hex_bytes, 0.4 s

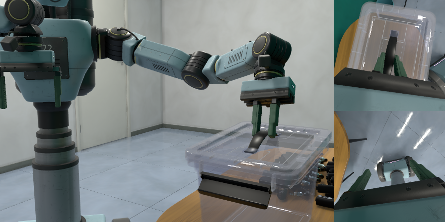R -320 95 802, 0 100 0, -98 0 -19, 110. L 213 157 743, -18 87 -46, -81 13 57, 24. Camera 383, 0 14 99, 100 1 0

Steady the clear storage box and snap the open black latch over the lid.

8008008008008008000007CF80983B7FD7A3812FF0
